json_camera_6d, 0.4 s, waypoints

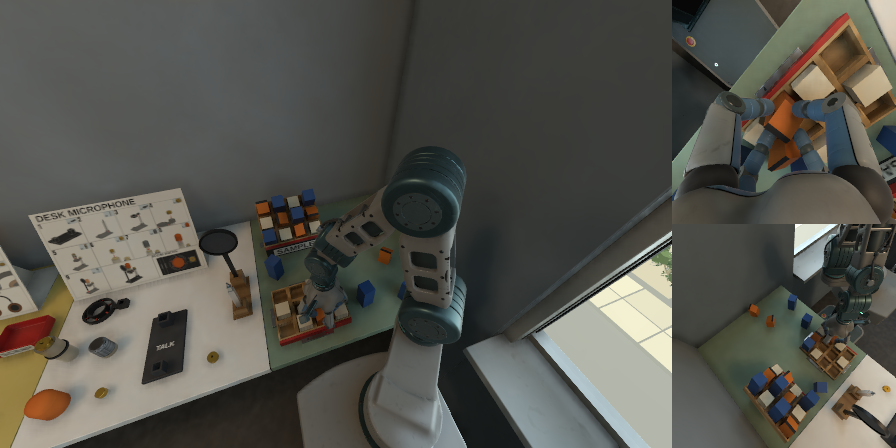R -39 258 741, -5 70 71, -32 -68 65, 43, tips 0 -31 157, 28 0 156, 0 31 157, -29 0 157. Base. Camera 779, 0 -70 -72
{"arm": {"position": [-0.039, 0.258, 0.741], "rotation": [-0.946, 0.197, -0.257, -0.321, -0.684, 0.655], "gripper": 0.043, "thumb": [0.000, -0.031, 0.157], "index": [0.028, 0.000, 0.156], "middle": [0.000, 0.031, 0.157], "ring": [-0.029, 0.000, 0.157]}, "base": [0.000, 0.000, 0.000]}

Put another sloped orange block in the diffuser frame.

{"arm": {"position": [-0.026, 0.214, 0.715], "rotation": [-0.939, 0.214, -0.270, -0.342, -0.680, 0.649], "gripper": 0.053, "thumb": [0.000, -0.036, 0.158], "index": [0.035, 0.000, 0.157], "middle": [0.000, 0.036, 0.158], "ring": [-0.036, 0.000, 0.157]}, "base": [0.000, 0.000, 0.000]}
